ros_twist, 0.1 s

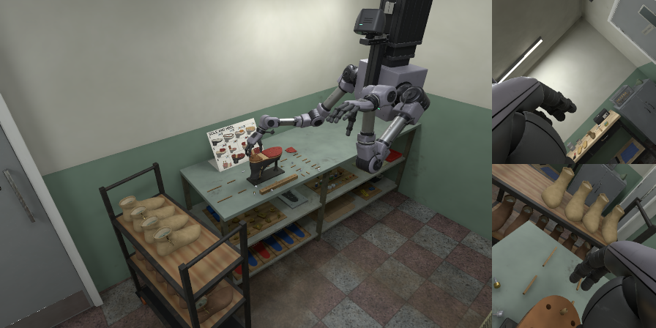R 585 -404 230, 1 1 -100, 97 26 2, 83, tips 15 -3 124, 25 95 125, 5 96 125, -11 40 66, -27 38 59. L 513 339 734, 63 20 -75, -77 -1 -64, 96, tips 15 12 123, 26 -105 124, 5 -106 125, -16 -106 122, -40 -102 103. Base. Camera 1170 1197 1232, -26 -80 -54, -94 33 -3

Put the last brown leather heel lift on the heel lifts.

right_twist: {linear: {x: 0.010, y: 0.023, z: 0.045}, angular: {x: -0.06, y: 0.09, z: 0.42}}
right_gripper: {position: 0.074}
right_thumb: {thumb_x: 0.000, thumb_y: 0.000, thumb_z: 0.000}
right_index: {index_x: -0.001, index_y: -0.014, index_z: 0.000}
right_middle: {middle_x: 0.000, middle_y: -0.011, middle_z: 0.000}
right_ring: {ring_x: 0.000, ring_y: 0.000, ring_z: 0.000}
right_little: {little_x: 0.000, little_y: 0.000, little_z: 0.000}
left_twist: {linear: {x: 0.000, y: 0.000, z: 0.000}, angular: {x: 0.00, y: 0.00, z: 0.00}}
left_gripper: {position: 0.096}
left_thumb: {thumb_x: 0.000, thumb_y: 0.000, thumb_z: 0.000}
left_index: {index_x: 0.000, index_y: 0.000, index_z: 0.000}
left_middle: {middle_x: 0.000, middle_y: 0.000, middle_z: 0.000}
left_ring: {ring_x: 0.000, ring_y: 0.000, ring_z: 0.000}
left_little: {little_x: 0.000, little_y: 0.000, little_z: 0.000}
cmd_vel: {linear: {x: 0.000, y: 0.000}, angular: {z: 0.00}}
